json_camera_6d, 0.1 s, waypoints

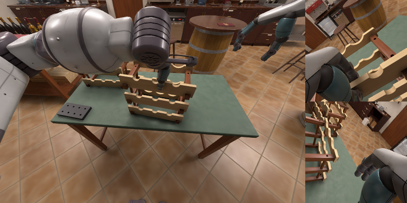R 398 -206 416, 0 64 77, -58 -63 53, 85, tips 21 5 153, 30 110 155, 6 110 154. L 39 -78 465, -2 63 78, -22 75 -62, 8, tips 21 -43 153, 30 -71 154, 6 -72 154. Base. Head 5 50. Camera 593, 0 -64 -77
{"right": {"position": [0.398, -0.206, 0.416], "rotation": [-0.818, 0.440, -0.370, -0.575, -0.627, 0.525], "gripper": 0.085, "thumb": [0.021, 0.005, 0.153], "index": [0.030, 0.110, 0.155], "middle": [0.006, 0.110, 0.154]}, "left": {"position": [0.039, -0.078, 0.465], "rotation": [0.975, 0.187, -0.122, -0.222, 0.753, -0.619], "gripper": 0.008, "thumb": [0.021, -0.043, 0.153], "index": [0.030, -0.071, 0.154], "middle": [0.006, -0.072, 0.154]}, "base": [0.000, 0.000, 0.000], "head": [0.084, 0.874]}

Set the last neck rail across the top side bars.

{"right": {"position": [0.397, -0.206, 0.416], "rotation": [-0.820, 0.435, -0.371, -0.572, -0.629, 0.526], "gripper": 0.085, "thumb": [0.021, 0.005, 0.153], "index": [0.030, 0.110, 0.155], "middle": [0.006, 0.110, 0.155]}, "left": {"position": [0.039, -0.078, 0.464], "rotation": [0.972, 0.198, -0.122, -0.231, 0.757, -0.611], "gripper": 0.000, "thumb": [0.022, -0.043, 0.153], "index": [0.030, -0.071, 0.154], "middle": [0.006, -0.072, 0.154]}, "base": [0.000, 0.000, 0.001], "head": [0.069, 0.864]}
